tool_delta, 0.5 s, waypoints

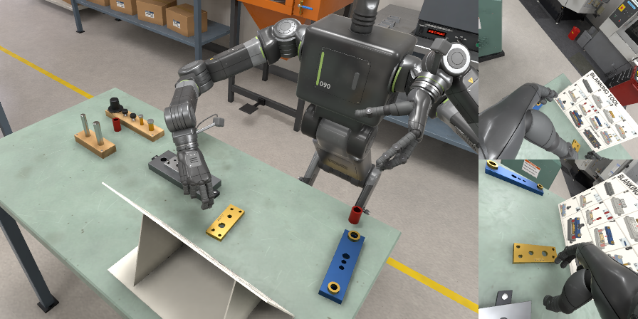R -70 746 752, 2 100 -1, 40 -2 -92, 61, tips 15 9 124, 24 85 126, 6 85 126, -10 41 66, -22 40 59. L 292 447 635, -88 47 -4, -25 -40 88, 96, tips 15 12 123, 21 -106 124, 4 -106 125, -13 -107 122, -28 -104 102. Base. Camera 816, 3 63 77, 100 -5 0

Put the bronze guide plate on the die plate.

R546561512503500434501t500499500i500500500m500500500r500500500l500500499 L500499499 B500500500
